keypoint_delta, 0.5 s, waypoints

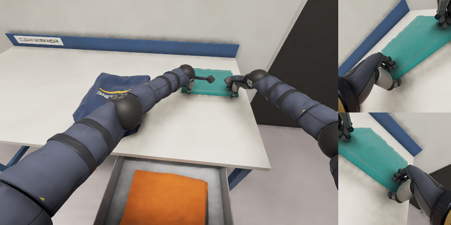R 318 536 610, -1 99 13, 1 -13 99, 36, tips 15 21 124, 21 72 125, 4 72 125, -12 73 122, -27 75 109. L 107 535 634, 3 99 13, -23 13 -97, 35, tips 15 -22 124, 21 -72 125, 4 -72 125, -12 -72 122, -28 -75 110. Base. Head 6 49. Camera 1358, 0 75 66, 100 0 0

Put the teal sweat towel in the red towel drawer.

R500502499500500504500501494t500504500i500498500m500499500r500496500l500496500 L500502499501500504498501496t500497500i500503500m500502500r500504500l500504500 E500500
